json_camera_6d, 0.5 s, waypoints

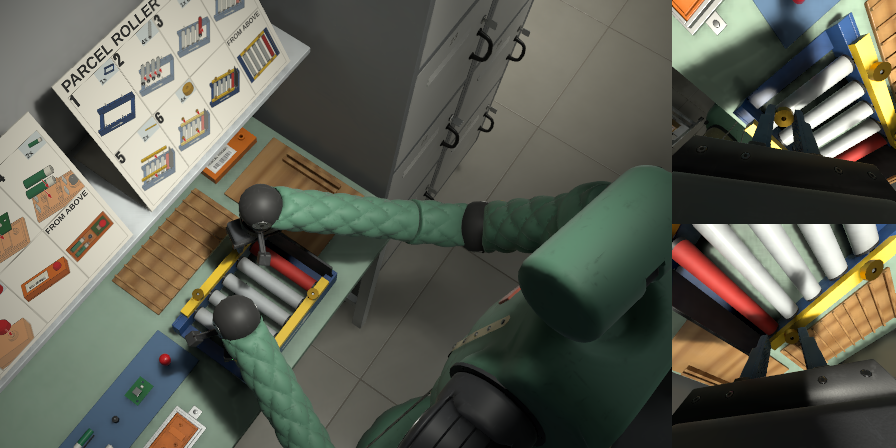R -189 43 1756, -20 37 91, -88 33 -33, 40. L -213 250 1682, -13 35 93, -6 -94 35, 25. Base. Camera 1742, 5 -42 -90
{"right": {"position": [-0.189, 0.043, 1.756], "rotation": [0.425, 0.867, -0.260, -0.883, 0.333, -0.332], "gripper": 0.040}, "left": {"position": [-0.213, 0.250, 1.682], "rotation": [-0.990, 0.008, -0.141, -0.058, -0.935, 0.349], "gripper": 0.025}, "base": [0.000, 0.000, 0.000]}

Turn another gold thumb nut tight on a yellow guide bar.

{"right": {"position": [-0.216, 0.033, 1.780], "rotation": [0.545, 0.800, -0.251, -0.822, 0.452, -0.345], "gripper": 0.040}, "left": {"position": [-0.158, 0.253, 1.688], "rotation": [-0.992, 0.017, -0.121, -0.062, -0.925, 0.376], "gripper": 0.014}, "base": [0.000, 0.000, 0.000]}
